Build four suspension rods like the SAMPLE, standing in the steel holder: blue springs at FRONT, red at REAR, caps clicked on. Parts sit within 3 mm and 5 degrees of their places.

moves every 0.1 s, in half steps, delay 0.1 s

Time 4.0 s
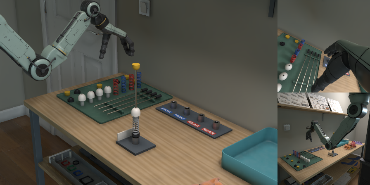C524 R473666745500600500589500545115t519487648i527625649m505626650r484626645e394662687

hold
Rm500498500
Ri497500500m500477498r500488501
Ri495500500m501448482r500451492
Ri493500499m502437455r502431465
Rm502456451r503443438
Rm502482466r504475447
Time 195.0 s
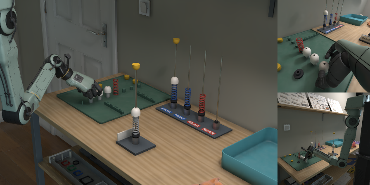C524 R442724755521587545590500457029t522523628i522589631m508553589r487548580e375702661

R500510500
hold
hold
Rt500503500i500496500
Rt500504500i500495500
Rt500504500i500495500
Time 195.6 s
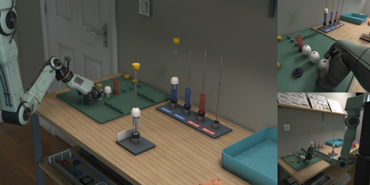C524 R442726755522586545590500457029t522523628i522589631m508553589r487548580e375702660

Rt500504500i501495500
Rt500503500i501495500
Rt500503500i501495500
Rt500499500i500498500
Rt500501500i500498499
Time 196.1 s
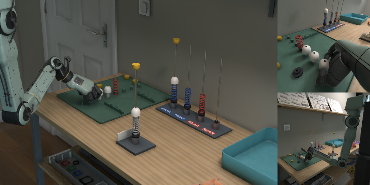C524 R442726755521586545590500457018t522529629i523581631m508553589r487548580e375702660

Rt501504499i501496498m500500496r500500497
Rt501507498i501494497r500500496
R500492500m500500496
R500480500t500507498i501492498m500500496r500500497
R503460499m500500496r500500497
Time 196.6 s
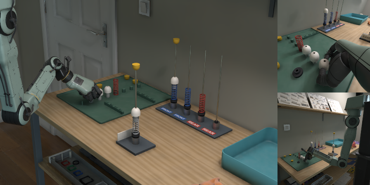C524 R442726755521587545590500457017t522530628i523580630m508553586r487548576e375702660

R506436499m500500496r500500497
R522424493m500500496r500501497
R547424483m500500496r500501497
R569430475500502500500
R579436470500504500500m500501498r500501497
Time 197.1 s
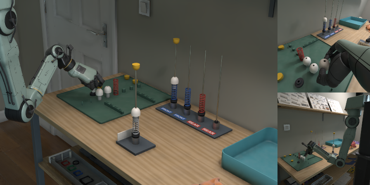C524 R448709753521586545590500457016t522531629i523580631m508553578r487549571e378701665

R582442470
R582444470499504497500
R583444468m500501499r500502499
R583442468500504500500
R583442468
